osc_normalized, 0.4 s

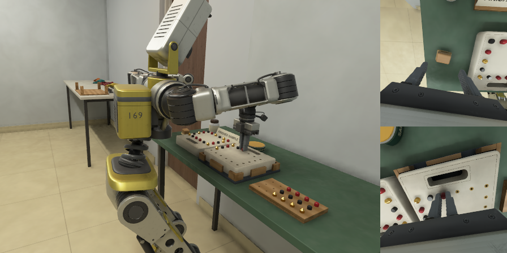R 410 -8 63, -1 0 -100, 19 -98 -1, 11. L 303 436 109, 0 0 -100, 0 -100 0, 76. Base. Camera -187 -879 429, 35 90 -27, 93 -35 5

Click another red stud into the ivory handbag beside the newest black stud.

[0.000, 0.000, 0.000, 0.000, 0.000, 0.000, 0.61, 0.000, 0.000, 0.000, 0.000, 0.000, 0.000, -0.38, 0.000, 0.000, 0.000]
